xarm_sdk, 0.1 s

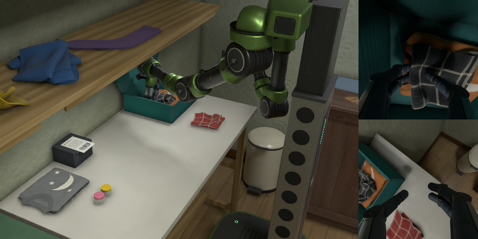R 411 -385 128, 40 -7 -91, -69 -68 -25, 40, tips 0 -29 145, 12 28 147, -12 28 147. L 655 -142 52, 0 0 -100, 5 -100 0, 26, tips 0 23 145, 12 -21 147, -12 -21 146. Base. Camera -304 1533 1040, 38 -78 -49, -89 -45 3
right.set_servo_cartesian([411.1, -385.5, 127.6, -164.7, -18.5, -50.1])
right.set_gripper_position(267)
right.move_thumb(0.0, -28.9, 145.3)
right.move_index(11.5, 28.0, 146.7)
right.move_middle(-11.5, 27.7, 146.9)
left.set_servo_cartesian([654.6, -142.3, 51.9, -179.8, 0.1, 2.7])
left.set_gripper_position(178)
left.move_thumb(0.0, 22.6, 145.2)
left.move_index(11.5, -20.8, 146.6)
left.move_middle(-11.5, -21.0, 146.4)
base.move(0.0, 0.0, 0.0)

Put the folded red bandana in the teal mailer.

right.set_servo_cartesian([411.2, -385.4, 127.6, -164.7, -18.5, -50.1])
right.set_gripper_position(268)
right.move_thumb(0.0, -28.2, 145.3)
right.move_index(11.5, 28.2, 146.7)
right.move_middle(-11.5, 26.9, 146.8)
left.set_servo_cartesian([654.5, -141.3, 54.5, -179.8, 0.1, 2.7])
left.set_gripper_position(239)
left.move_thumb(0.0, 27.0, 145.2)
left.move_index(11.5, -26.2, 146.6)
left.move_middle(-11.5, -25.5, 146.4)
base.move(-0.1, -0.1, 0.0)
